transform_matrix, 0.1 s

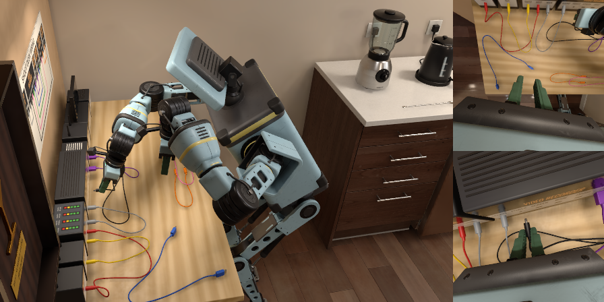R 621 64 80, 42 -1 -91, -2 -100 0, 11. L 411 283 319, 15 -3 -99, -21 -98 -1, 23. Base. Camera 508 1364 1184, -21 -78 -59, -97 22 5
right matrix: 0.909 -0.020 0.416 0.621 -0.017 -1.000 -0.011 0.064 0.416 0.003 -0.909 0.080; gripper: 0.011
left matrix: 0.966 -0.208 0.154 0.411 -0.207 -0.978 -0.026 0.283 0.156 -0.007 -0.988 0.319; gripper: 0.023
base: 0.000 0.000 0.000

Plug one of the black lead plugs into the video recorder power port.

right matrix: 0.909 0.006 0.416 0.621 0.006 -1.000 0.000 0.074 0.416 0.003 -0.909 0.062; gripper: 0.000
left matrix: 0.966 -0.208 0.154 0.411 -0.207 -0.978 -0.026 0.283 0.156 -0.007 -0.988 0.320
